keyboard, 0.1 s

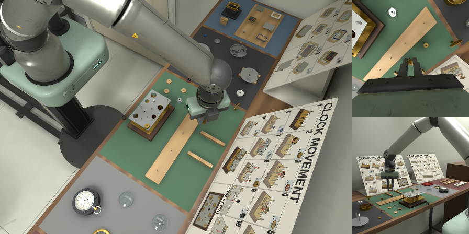R 93 675 336, 0 100 0, 95 0 30, 13. Base. Camera 1586, 1 89 46, 100 -1 0

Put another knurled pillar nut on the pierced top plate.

> a7 r3 w4 q11 x13
